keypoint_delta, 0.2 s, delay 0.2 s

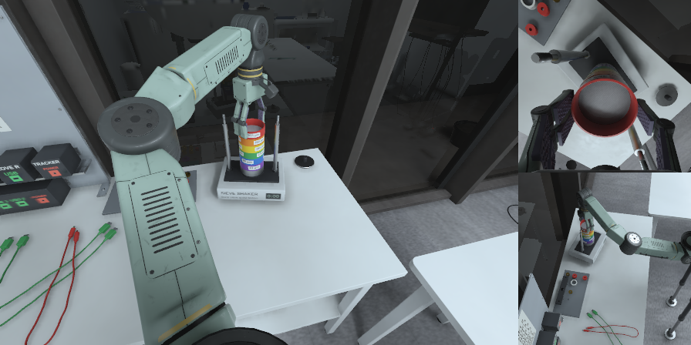R -23 350 602, 0 100 0, 65 0 76, 80. Base. Head -12 42. Camera 1356, 0 67 74, 100 0 0

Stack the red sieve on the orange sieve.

R500502500491500490508500510
